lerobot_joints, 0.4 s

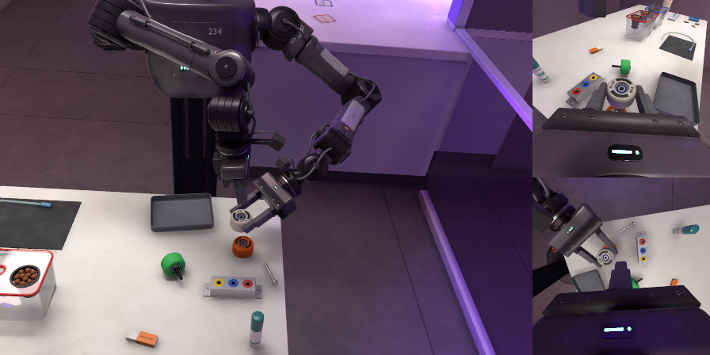R joints 118 -2 -119 59 -68 41 -101, 593 39 217, 5 16 -99, 97 -24 1, 0. L joints 42 50 -51 100 -41 11 -129, 550 51 109, 31 -85 -42, -94 -34 0, 51. Torso joints 674. Camera 1345 -127 901, -75 21 -63, 21 97 9
{"right_j1.pos": 118.2, "right_j2.pos": -2.4, "right_j3.pos": -118.9, "right_j4.pos": 58.6, "right_j5.pos": -67.7, "right_j6.pos": 41.2, "right_j7.pos": -100.8, "right_grip.pos": 0, "left_j1.pos": 41.9, "left_j2.pos": 50.4, "left_j3.pos": -50.8, "left_j4.pos": 100.2, "left_j5.pos": -40.6, "left_j6.pos": 11.4, "left_j7.pos": -128.8, "left_grip.pos": 46, "t1.pos": 673.6}

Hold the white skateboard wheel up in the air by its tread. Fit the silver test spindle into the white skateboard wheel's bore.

{"right_j1.pos": 115.5, "right_j2.pos": 10.0, "right_j3.pos": -110.4, "right_j4.pos": 74.9, "right_j5.pos": -64.1, "right_j6.pos": 28.1, "right_j7.pos": -92.4, "right_grip.pos": 36, "left_j1.pos": 37.6, "left_j2.pos": 54.9, "left_j3.pos": -49.6, "left_j4.pos": 104.6, "left_j5.pos": -37.6, "left_j6.pos": 11.4, "left_j7.pos": -128.4, "left_grip.pos": 37, "t1.pos": 673.5}
